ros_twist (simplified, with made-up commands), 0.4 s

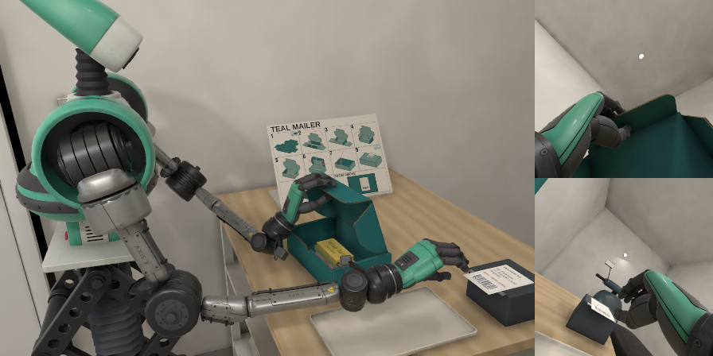R 660 -333 128, 87 -1 -50, 50 0 87, 18, tips 15 31 125, 21 63 125, 4 63 126, -12 64 122, -28 66 110. L 529 -50 219, 98 -11 18, 17 -3 -98, 1, tips 15 -40 122, 21 -57 124, 2 -56 126, -12 -56 123, -28 -59 110. Base. Camera 116 -973 624, 24 91 -35, 96 -28 -5

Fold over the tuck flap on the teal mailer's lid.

right_twist: {linear: {x: 0.000, y: 0.000, z: 0.000}, angular: {x: 0.00, y: 0.00, z: 0.00}}
right_gripper: {position: 0.018}
right_thumb: {thumb_x: 0.000, thumb_y: 0.000, thumb_z: 0.000}
right_index: {index_x: 0.000, index_y: 0.000, index_z: 0.000}
right_middle: {middle_x: 0.000, middle_y: 0.000, middle_z: 0.000}
right_ring: {ring_x: 0.000, ring_y: 0.000, ring_z: 0.000}
right_little: {little_x: 0.000, little_y: 0.000, little_z: 0.000}
left_twist: {linear: {x: 0.003, y: -0.001, z: -0.020}, angular: {x: 0.00, y: 0.00, z: 0.00}}
left_gripper: {position: 0.023}
left_thumb: {thumb_x: -0.001, thumb_y: 0.025, thumb_z: 0.003}
left_index: {index_x: 0.000, index_y: -0.035, index_z: 0.003}
left_middle: {middle_x: 0.003, middle_y: -0.036, middle_z: -0.002}
left_ring: {ring_x: 0.001, ring_y: -0.034, ring_z: 0.002}
left_little: {little_x: -0.001, little_y: -0.032, little_z: -0.001}
cmd_vel: {linear: {x: 0.000, y: 0.000}, angular: {z: 0.000}}
